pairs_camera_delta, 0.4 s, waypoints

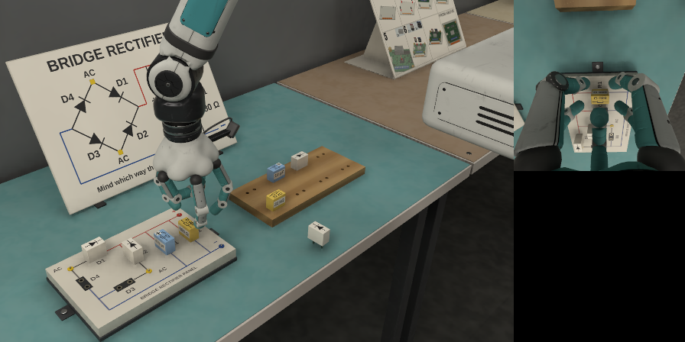R -111 65 939, 3 83 56, -22 55 -80, 46, tips 0 -37 146, 35 -11 147, 20 28 147, 12 -17 93, -33 -11 146. Camera 632, 1 -85 -53

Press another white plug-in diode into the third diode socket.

position x=+69 y=-66 z=+48 rotation rx=-0.6 ry=+23.0 rz=+15.6 grip=+1 thumb thumb_x=+0 thumb_y=+1 thumb_z=+0 index index_x=+1 index_y=+0 index_z=+0 middle middle_x=+1 middle_y=+0 middle_z=+0 ring ring_x=+0 ring_y=+0 ring_z=+0 little little_x=+0 little_y=+0 little_z=+0
